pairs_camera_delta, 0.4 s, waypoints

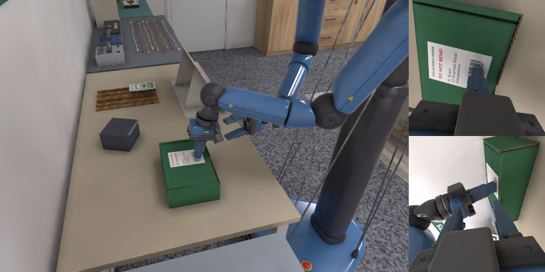R 82 -24 974, -88 36 -31, 11 78 62, 56. L -21 57 960, -21 79 58, 95 3 30, 0. Base. Camera 1492, -1 -81 -58

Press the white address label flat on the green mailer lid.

R: position x=-1 y=+1 z=+0 rotation rx=-0.1 ry=+0.0 rz=+0.0 | L: position x=+1 y=-13 z=-12 rotation rx=+0.4 ry=-0.6 rz=-0.1 grip=+40 | base forward=+0 left=+0 turn_left=+0.0
